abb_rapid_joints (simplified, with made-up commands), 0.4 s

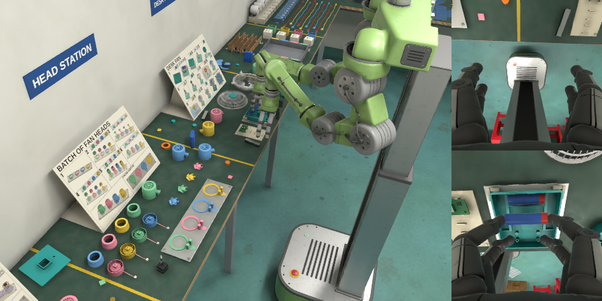R joints 17 0 57 31 146 107 -140, 525 -332 65, 0 0 -100, -1 -100 0, 61, tips 18 -38 147, 18 38 147, -18 29 145, -18 -29 146. L joints -32 -33 87 58 121 147 -117, 389 4 211, 0 0 -100, 0 -100 0, 126, tips 18 74 147, 18 -74 147, -18 -74 147, -18 74 147. Torso joints 785. Base. Camera 72 1331 1197, 27 -72 -64, -93 -37 3
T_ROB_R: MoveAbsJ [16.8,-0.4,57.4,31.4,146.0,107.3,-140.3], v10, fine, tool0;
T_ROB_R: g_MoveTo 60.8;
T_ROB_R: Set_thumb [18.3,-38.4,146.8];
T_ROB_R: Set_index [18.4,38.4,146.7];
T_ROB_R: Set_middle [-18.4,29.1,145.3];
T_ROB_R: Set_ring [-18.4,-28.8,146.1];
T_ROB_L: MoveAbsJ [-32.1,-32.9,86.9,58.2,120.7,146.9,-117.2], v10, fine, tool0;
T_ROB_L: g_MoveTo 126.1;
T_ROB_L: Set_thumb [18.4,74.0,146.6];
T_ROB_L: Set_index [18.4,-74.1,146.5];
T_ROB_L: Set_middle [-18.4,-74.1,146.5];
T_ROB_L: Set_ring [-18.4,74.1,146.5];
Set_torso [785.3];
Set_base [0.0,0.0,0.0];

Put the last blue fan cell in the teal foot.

T_ROB_R: MoveAbsJ [16.8,-0.4,56.9,31.6,146.2,106.5,-139.9], v10, fine, tool0;
T_ROB_R: g_MoveTo 45.9;
T_ROB_R: Set_thumb [18.3,-34.4,146.8];
T_ROB_R: Set_index [18.4,32.4,146.7];
T_ROB_R: Set_middle [-18.4,31.2,145.8];
T_ROB_R: Set_ring [-18.4,-31.8,146.1];
T_ROB_L: MoveAbsJ [-32.1,-32.9,86.9,58.2,120.7,146.9,-117.3], v10, fine, tool0;
Set_base [0.0,-0.1,0.0];
